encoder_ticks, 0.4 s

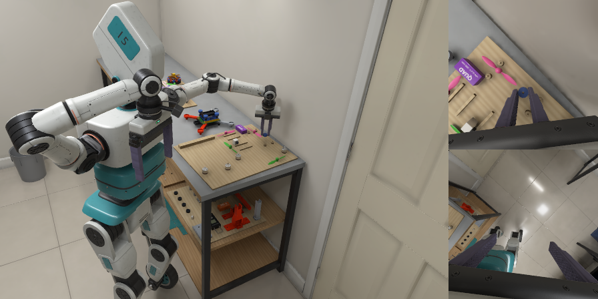R joints 155 42 -113 106 -39 102 -121, 318 -193 403, 0 0 -100, 0 -100 0, 128. L joints 55 85 -63 61 -98 81 88, 337 732 54, -6 16 -99, 93 36 0, 24. Torso joints 395. Base. Camera 881 -875 1020, -37 75 -54, 89 46 3
3816,2531,764,3255,1599,3204,672,128,2674,3020,1327,2746,934,2967,3048,24,395,0,0,2048

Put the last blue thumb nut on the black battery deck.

3816,2531,764,3255,1599,3204,672,128,2655,3150,1319,2832,998,2983,3115,0,395,0,0,2048
